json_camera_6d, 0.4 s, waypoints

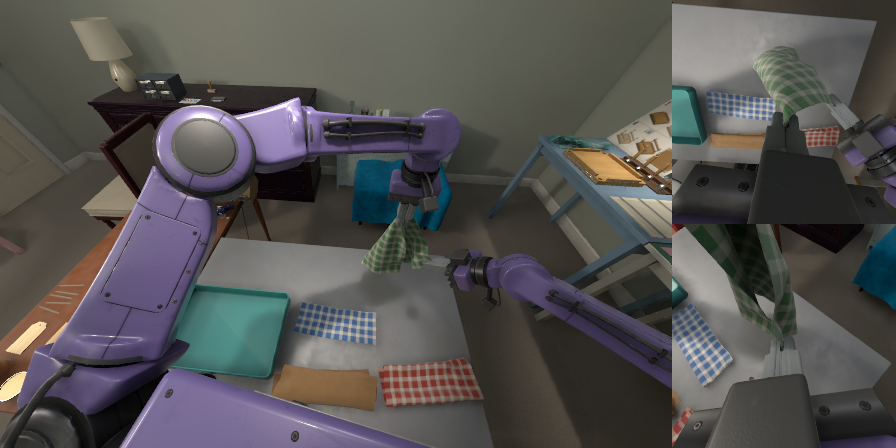R 260 112 622, -55 3 84, 69 -56 47, 2. L 161 -10 537, 0 67 75, 98 16 -14, 5. Base. Camera 730, 0 -66 -75
{"right": {"position": [0.260, 0.112, 0.622], "rotation": [-0.481, -0.830, -0.284, 0.687, -0.557, 0.466], "gripper": 0.002}, "left": {"position": [0.161, -0.010, 0.537], "rotation": [0.213, -0.729, 0.650, 0.977, 0.160, -0.141], "gripper": 0.005}, "base": [0.000, 0.000, 0.000]}

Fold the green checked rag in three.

{"right": {"position": [0.280, 0.101, 0.614], "rotation": [-0.602, -0.758, -0.249, 0.572, -0.628, 0.528], "gripper": 0.003}, "left": {"position": [0.165, -0.010, 0.542], "rotation": [0.470, -0.658, 0.588, 0.883, 0.352, -0.312], "gripper": 0.004}, "base": [0.000, 0.000, 0.000]}
